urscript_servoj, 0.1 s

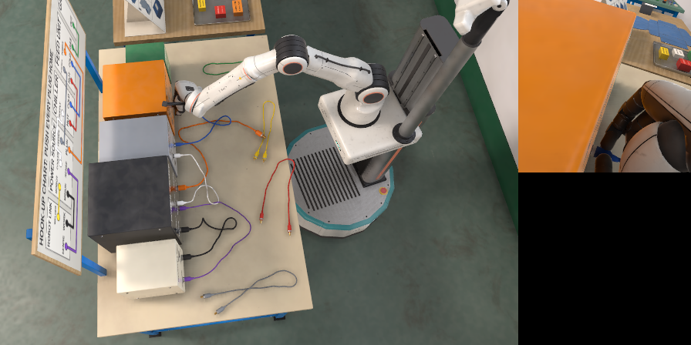R joints 15 52 83 131 -50 -23, 735 -321 43, 34 -10 -93, -25 -97 1, 0, tips 24 52 154, 26 79 157, 9 64 89, -14 61 79, -31 59 72. Torso joints 584. Base. Camera 763 695 1683, -15 -35 -93, -94 33 3
servoj([0.2631, 0.9118, 1.4438, 2.2792, -0.8762, -0.4093])
rq_move(255)
set_thumb([0.024, 0.052, 0.154])
set_index([0.026, 0.079, 0.157])
set_middle([0.009, 0.064, 0.089])
set_ring([-0.014, 0.061, 0.079])
set_little([-0.031, 0.059, 0.072])
set_torso([0.584])
set_base([0.000, 0.000, 0.0000])

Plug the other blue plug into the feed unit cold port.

servoj([0.2609, 0.9132, 1.4343, 2.2852, -0.8796, -0.4126])
rq_move(254)
set_thumb([0.026, 0.064, 0.148])
set_index([0.028, 0.066, 0.150])
set_ring([-0.015, 0.062, 0.079])
set_little([-0.031, 0.060, 0.071])
set_base([0.000, 0.000, -0.0001])
